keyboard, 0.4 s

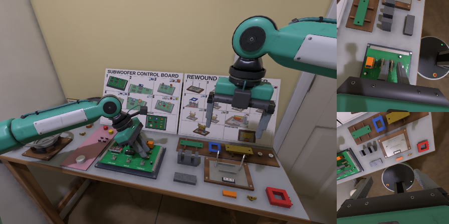R 165 233 325, 0 100 0, 92 0 -38, 110. L -89 416 427, 49 87 -10, -21 0 -98, 20. Base. Camera 478, 0 50 87, 100 0 0

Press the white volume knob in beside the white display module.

L> a83 r18 w5 k1 q30 j10
